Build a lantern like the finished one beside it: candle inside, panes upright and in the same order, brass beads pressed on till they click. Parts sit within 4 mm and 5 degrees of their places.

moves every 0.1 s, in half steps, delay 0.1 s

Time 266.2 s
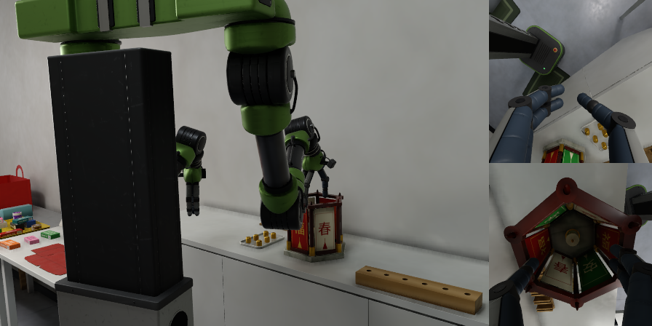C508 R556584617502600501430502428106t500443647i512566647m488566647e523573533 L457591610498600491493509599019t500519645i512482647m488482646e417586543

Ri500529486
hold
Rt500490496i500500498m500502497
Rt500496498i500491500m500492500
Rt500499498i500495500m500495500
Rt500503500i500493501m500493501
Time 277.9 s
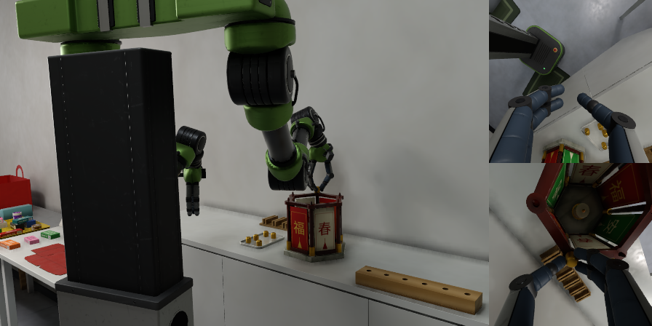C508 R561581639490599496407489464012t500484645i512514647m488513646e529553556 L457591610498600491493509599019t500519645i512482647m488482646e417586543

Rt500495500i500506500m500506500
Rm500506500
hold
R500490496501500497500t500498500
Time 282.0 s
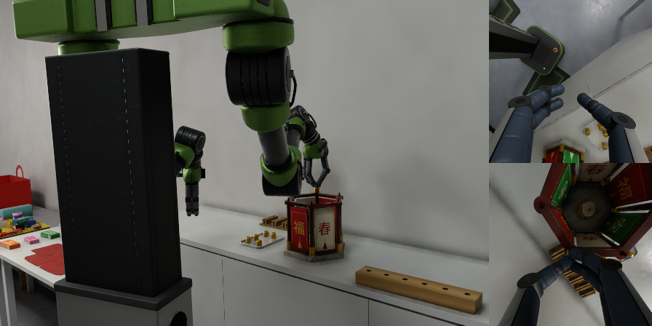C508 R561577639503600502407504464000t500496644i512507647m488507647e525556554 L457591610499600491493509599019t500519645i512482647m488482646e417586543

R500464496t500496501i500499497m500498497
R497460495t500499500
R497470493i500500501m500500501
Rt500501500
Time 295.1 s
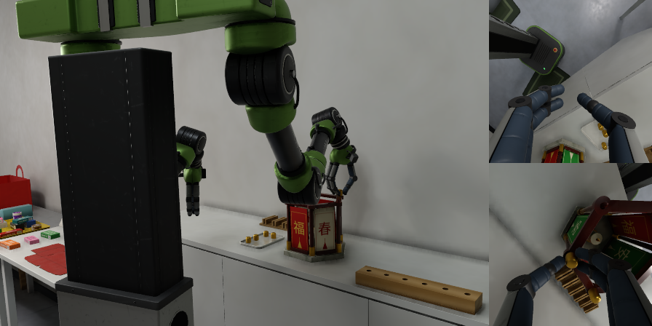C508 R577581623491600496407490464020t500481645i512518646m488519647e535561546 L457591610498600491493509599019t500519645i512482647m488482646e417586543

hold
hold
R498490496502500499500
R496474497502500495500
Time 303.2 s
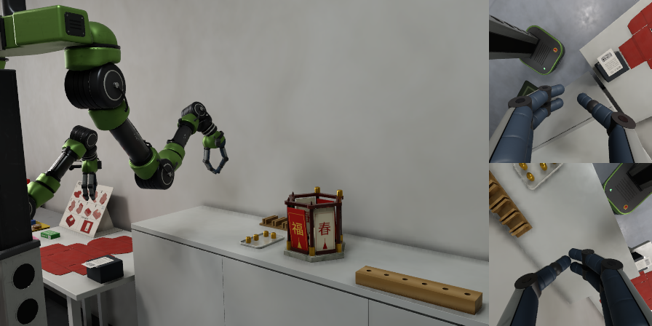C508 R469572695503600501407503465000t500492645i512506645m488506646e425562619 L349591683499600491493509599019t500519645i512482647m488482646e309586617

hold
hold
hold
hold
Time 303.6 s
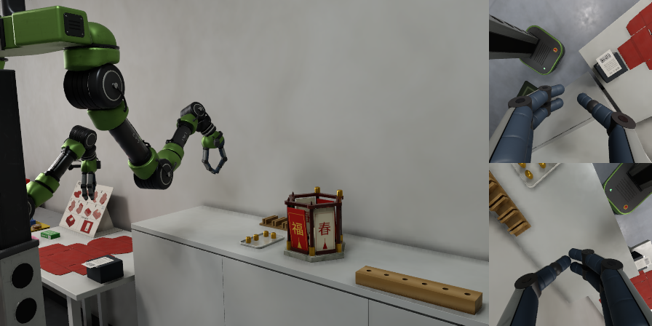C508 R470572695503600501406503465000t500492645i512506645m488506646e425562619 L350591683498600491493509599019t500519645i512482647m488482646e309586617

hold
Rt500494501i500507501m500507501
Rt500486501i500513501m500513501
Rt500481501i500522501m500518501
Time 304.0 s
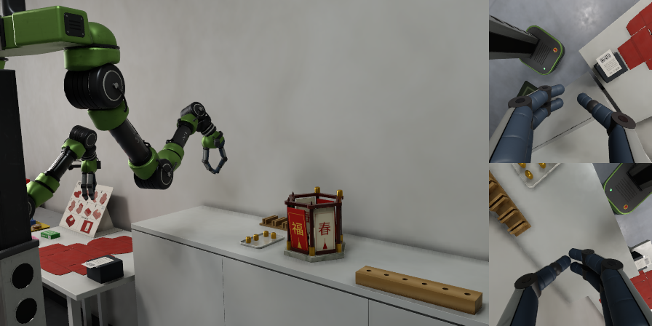C508 R469572695503600501407503465003t500489645i512509646m488509646e425562619 L350591683498600491493509599019t500519645i512482647m488482646e309586617

Rt500478500i500526500m500522500
Rt500476500i500528500m500525500
Rt500475501i500523501m500530500
Rt500472500i500528500m500529500
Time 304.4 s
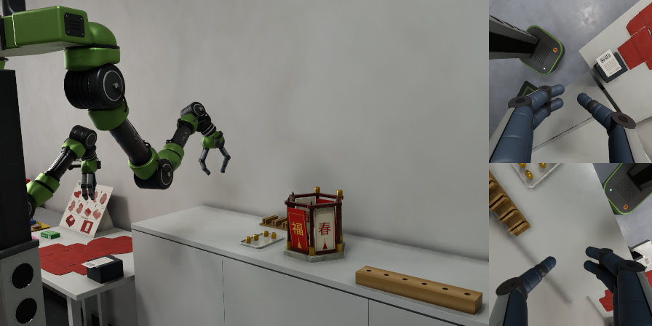C508 R470572695503600501407503465059t500462646i512539647m488535647e425562619 L350591683498600491493509599019t500519645i512482647m488482646e309586617

Rt500471499i500529499m500531499
Rt500479500i500519500m500520500
Rt500489500
Rt500494499i500506499m500506499
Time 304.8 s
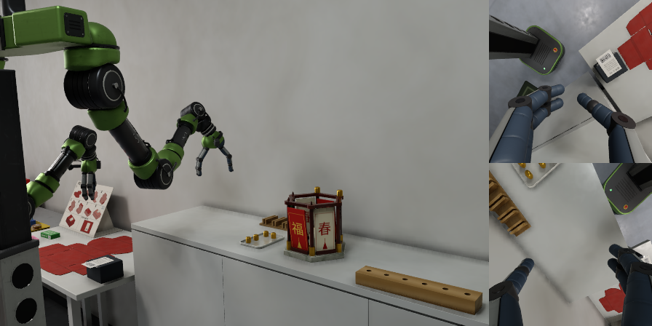C508 R470572695503600501407503465119t500431646i512568647m488568647e425562619 L350591683498600491493509599019t500519645i512482647m488482646e309586617

R508506489500502500500t500509499i500492499m500491499
R524520480499506503500i500490499m500489499
R546540462497512504500t500510499i500489499m500489499
R568558447496518506500t500510500i500489500m500489500
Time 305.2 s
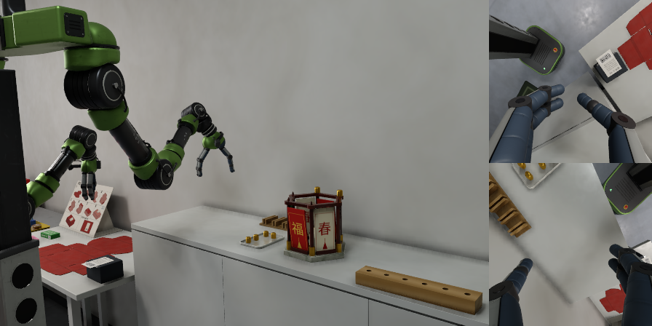C508 R472573693502600501406502466108t500436646i512562647m488561647e426563618 L350591683498600491493509599019t500519645i512482647m488482646e309586617

R586574434496522506500t500511500i500488500m500488500
R594582428497524508500t500511500i500488500m500487500
R598586423499526507500t500511500i500488500m500488500
R598586422499526507500t500511500i500488500m500488500
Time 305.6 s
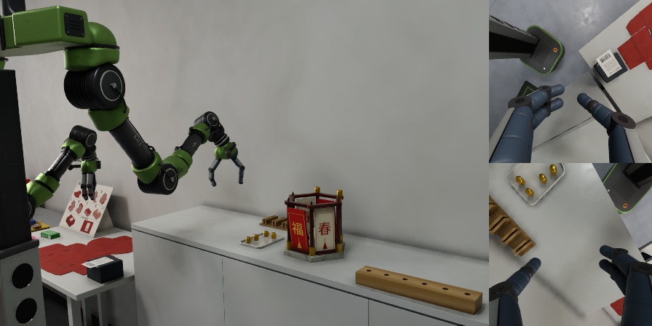C508 R485585683498600499403498478081t500449646i512548647m488547646e431566611 L350591683498600491493509599019t500519645i512482647m488482646e309586617

R598586422498526505500t500511500i500488500m500488500
R598586422498526505500t500511500i500488500m500488500
R597584424500526504500t500512500i500488500m500488500
R595582425502526504500t500512500i500488500m500488500
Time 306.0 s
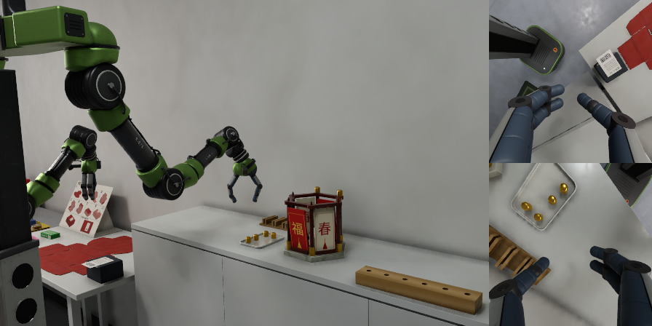C508 R501600671494600498400494492054t500463646i512534647m488533647e437568604 L350591683498600491493509599019t500519645i512482647m488482646e309586617

R582572431501522502500t500512500i500494500m500495500
R566558444501518502500t500506500i500495500m500495500
R543538461500512500500t500501499i500499500m500499500
R523520478t500510497i500491498m500491498
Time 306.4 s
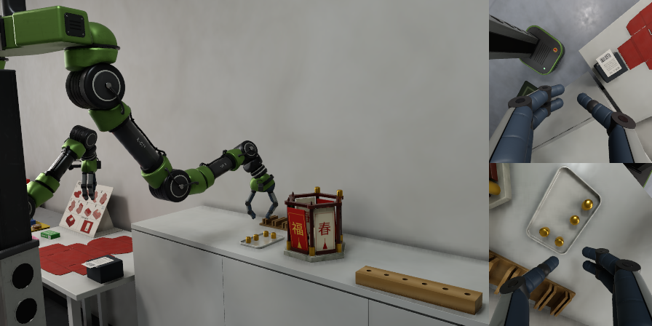C508 R513611661492600500400492504034t500474646i512525647m488525647e441568601 L350591683498600491493509599019t500519645i512482647m488482646e309586617

Rt500503500i500497500m500498500
Rt500511497i500492498m500492498
Rt500497501i500502501m500502501
hold
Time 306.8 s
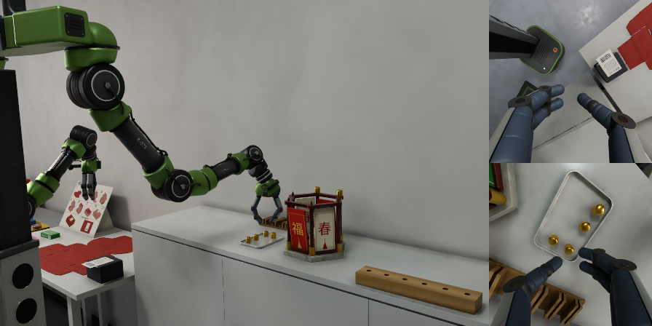C508 R517613659492600500401492507019t500482644i512518645m488518645e442567600 L350591683498600491493509599019t500519645i512482647m488482646e309586617

hold
hold
hold
R498514501
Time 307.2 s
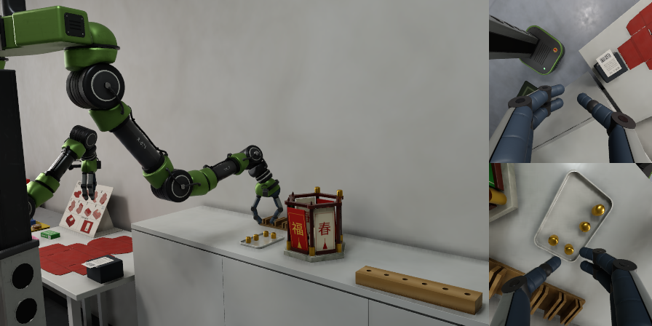C508 R517613659492600500401492507028t500477645i512522647m488522647e442567600 L350591683498600491493509599019t500519645i512482647m488482646e309586617

R498532501
R500544500
R499546498
R499540498
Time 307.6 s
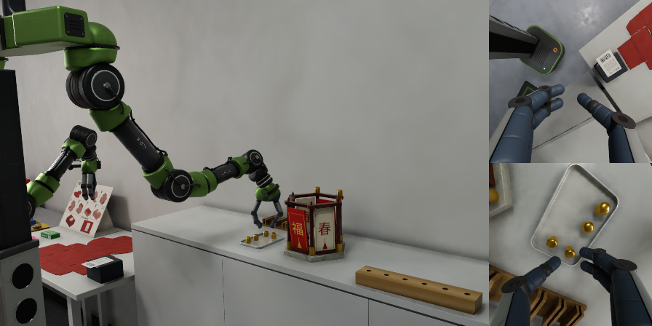C508 R517619659492600500401492507028t500477645i512522647m488522647e442567600 L350591683498600491493509599019t500519645i512482647m488482646e309586617

R497532499
R497520499
hold
hold
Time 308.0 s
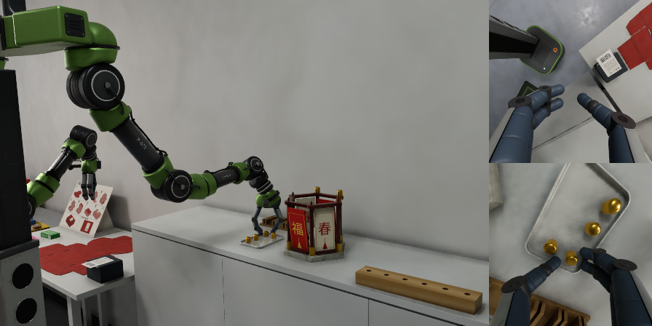C508 R517624659492600500401492507028t500477645i512522647m488522647e442568599 L350591683498600491493509599019t500519645i512482647m488482646e309586617

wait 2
Rt500505500i500495500m500495500
hold
Rt500505500i500495500m500495500
Rt500505500i500495500m500495500
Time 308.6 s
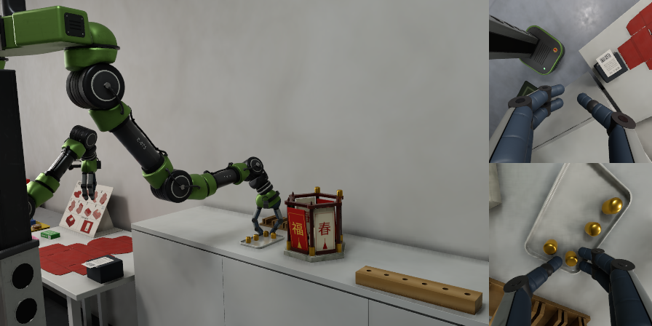C508 R517624659492600500401492507020t500481645i512518647m488518647e442568599 L350591683498600491493509599019t500519645i512482647m488482646e309586617

Rt500505500i500495500m500495500
Rt500505500i500495500m500495500
Rt500500501i500494500m500495500
Rt500502499i500498499m500498499
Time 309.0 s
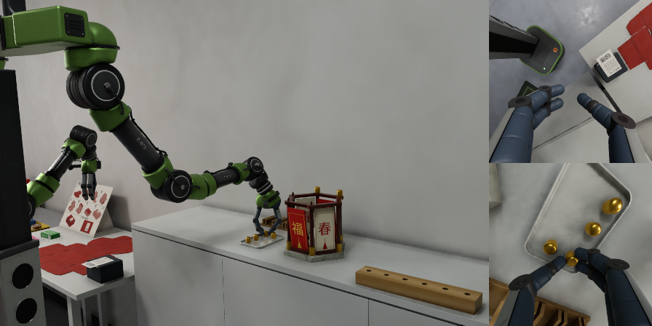C508 R517624659492600500401492507012t500485646i512514647m488514647e442568599 L350591683498600491493509599019t500519645i512482647m488482646e309586617

Rt500507497i500495498m500495498
Rt500513494i500492496m500493496
Rt500513494i500490496m500491496
hold
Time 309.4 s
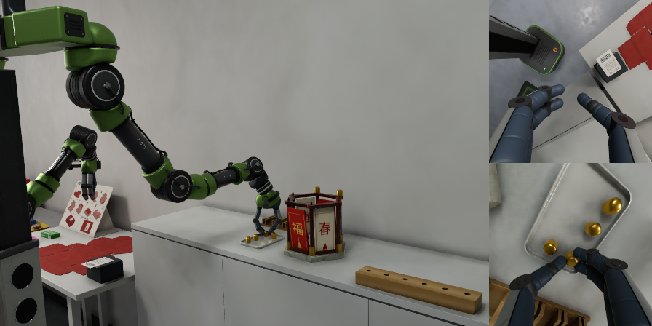C508 R517624659492600500401492507009t500487645i512513647m488512646e442568599 L350591683498600491493509599019t500519645i512482647m488482646e309586617

R497490499i500490496m500491497
R497478499t500511496
R497462499
R497446499
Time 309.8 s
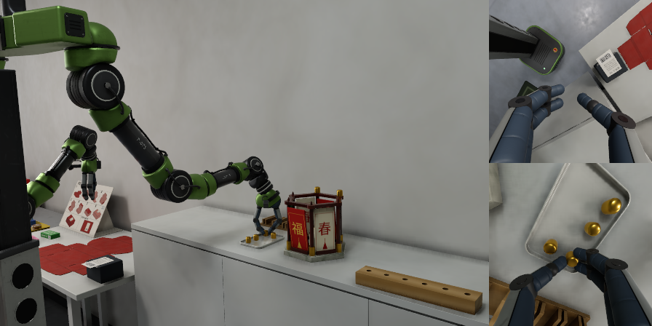C508 R517623659492600500401492507008t500487644i512513647m488512646e442568599 L350591683498600491493509599019t500519645i512482647m488482646e309586617

R496448497
hold
R499482498
R499492498
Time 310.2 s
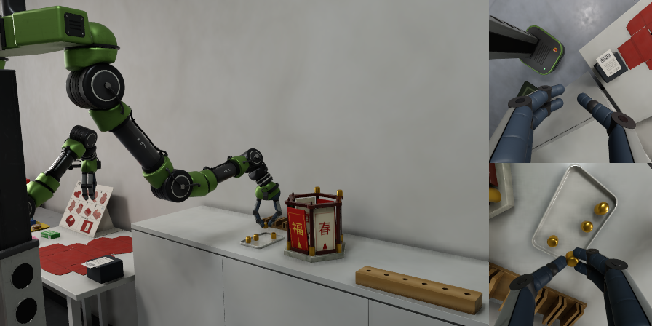C508 R517616659492600500401492506008t500487645i512513647m488512646e442567600 L350591683498600491493509599019t500519645i512482647m488482646e309586617

hold
hold
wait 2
R509472491504504498500
R525444483505510496500
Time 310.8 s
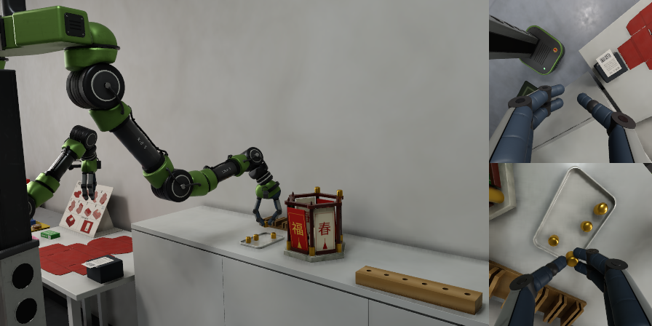C508 R517615659492600500401492507008t500487645i512513647m488512646e442567600 L350591683498600491493509599019t500519645i512482647m488482646e309586617

R543406470506516495500
R554380460506522495500
R562364450505526496500
R564356444502530499500
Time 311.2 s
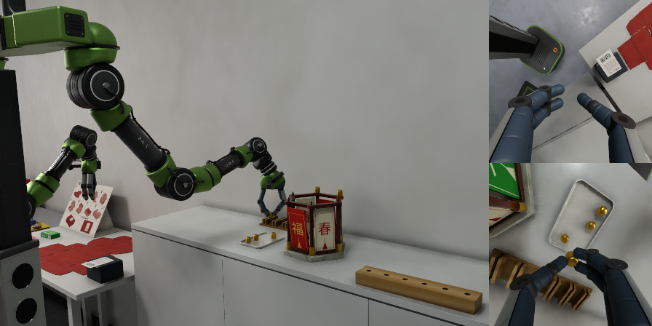C508 R524601654495600504401494515008t500487645i512513647m488512646e447564599 L350591683498600491493509599019t500519645i512482647m488482646e309586617

R566356435499532503500
R563364429499534503500
R555384420498534505500
R543410419496532506500
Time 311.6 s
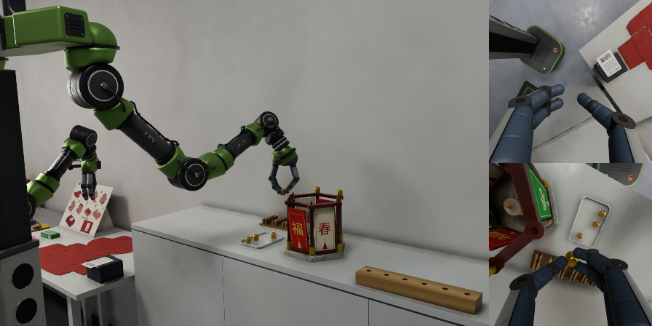C508 R534581646495600505405494531008t500487645i512513647m488512646e456558600 L350591683498600491493509599019t500519645i512482647m488482646e309586617

R528450429497526508500
R513488445497520508500
R504520467
R498536483
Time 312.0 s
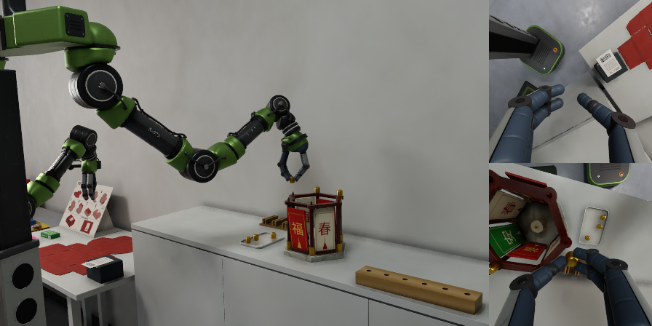C508 R540571633491599505412490546008t500487645i512513647m488512646e463553598 L350591683498600491493509599019t500519645i512482647m488482646e309586617

R497532495
hold
hold
hold
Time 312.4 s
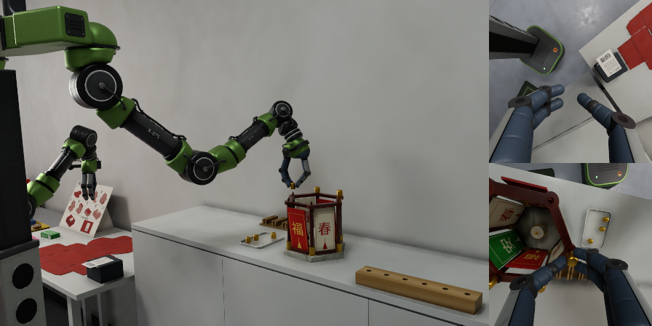C508 R540576632490599505413489547008t500487645i512513647m488512646e462554597 L350591683498600491493509599019t500519645i512482647m488482646e309586617

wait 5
R496498500
hold
hold
R493504499
R493512499501502497500i500489495m500490496
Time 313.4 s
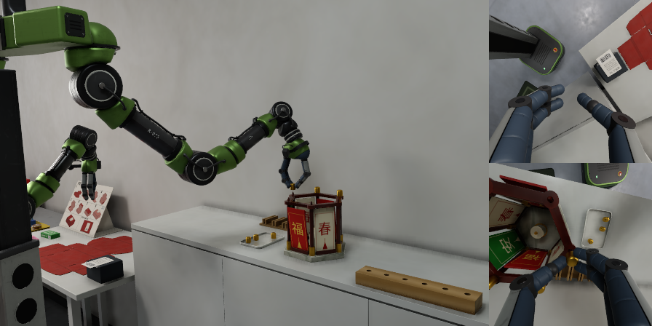C508 R540576632491599505413489547008t500487645i512513647m488512646e462554597 L350591683498600491493509599019t500519645i512482647m488482646e309586617

R493516499
R495518498
R496516500
R497516499
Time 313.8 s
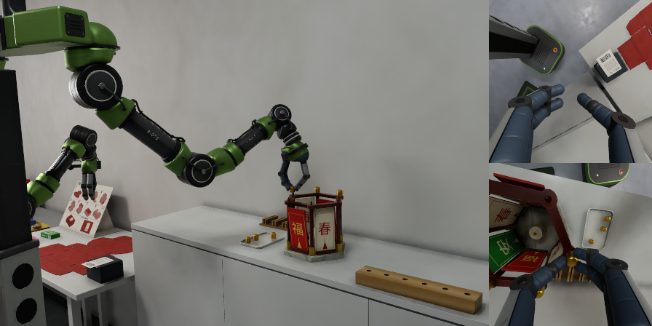C508 R539579632492600505413490548008t500487645i512512646m488512646e461556596 L350591683498600491493509599019t500519645i512482647m488482646e309586617

hold
hold
hold
Rt500508497i500492497m500493497
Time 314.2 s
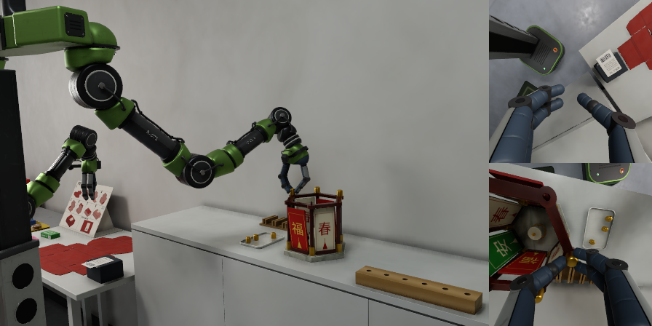C508 R539580632492600505413490548008t500487645i512512646m488512646e460556596 L350591683498600491493509599019t500519645i512482647m488482646e309586617

Rt500503499i500497499m500497499
Rt500499500i500501500m500501500
Rt500498500i500502500m500502500
Rt500497500i500503500m500503500
Rt500496500i500504500m500504500
Rt500494500i500506500m500506500
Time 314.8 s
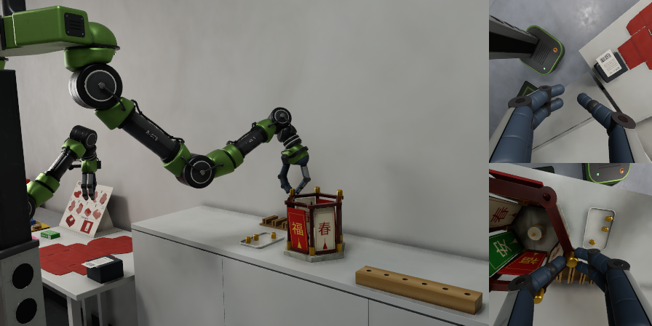C508 R539581632492600505413490548013t500484645i512515646m488514646e460556596 L350591683498600491493509599019t500519645i512482647m488482646e309586617

Rt500496500
hold
R495498498
R495496498
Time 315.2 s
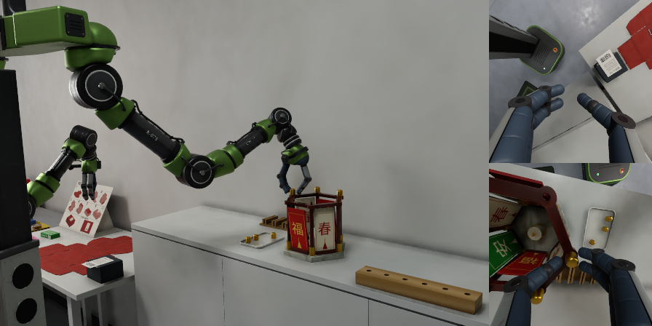C508 R539581632492600505413490548024t500479645i512520646m488520646e460556596 L350591683498600491493509599019t500519645i512482647m488482646e309586617

R495482498498500496500
R496468500497500493500
R494464501492500484500
R492470502488500479500
R491482500489500483500
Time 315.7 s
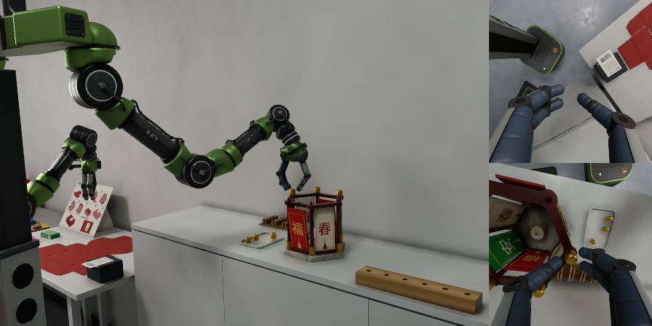C508 R539577632497600502413496548024t500479645i512521646m488520646e459557597 L350591683498600491493509599019t500519645i512482647m488482646e309586617

hold
hold
hold
hold
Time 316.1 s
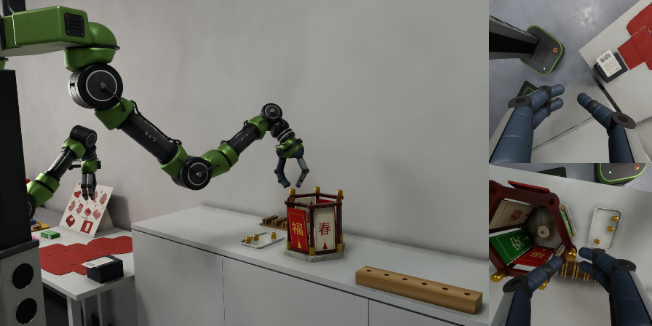C508 R539575632502600499412503548024t500479645i512521646m488520646e457558598 L350591683498600491493509599019t500519645i512482647m488482646e309586617

hold
hold
Rt500508500i500491500m500491500
Rt500514500i500486499m500486499
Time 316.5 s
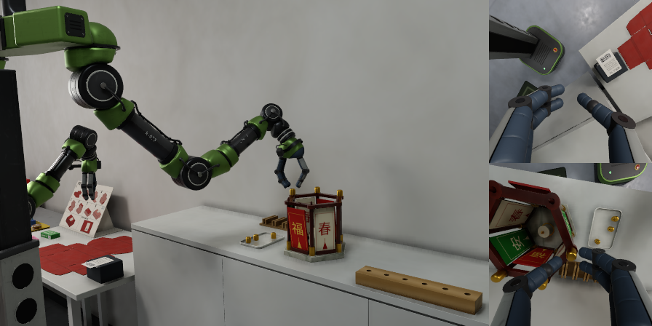C508 R539576632502600499412503548024t500479645i512520646m488520646e457558598 L350591683498600491493509599019t500519645i512482647m488482646e309586617

R497496499t500512500i500487499
hold
hold
hold
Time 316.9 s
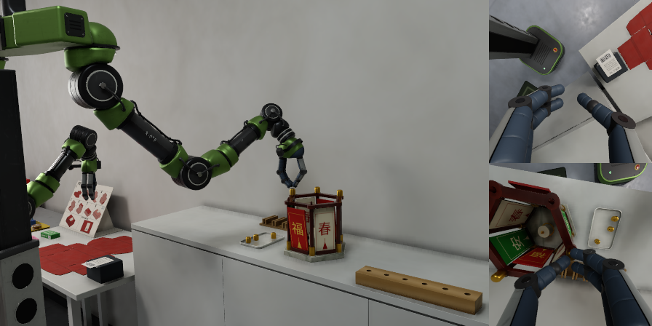C508 R539575632502600499412503548000t500492645i512507646m488507646e458558598 L350591683498600491493509599019t500519645i512482647m488482646e309586617

hold
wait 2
R498508501
R500518500
R501528502499500498500
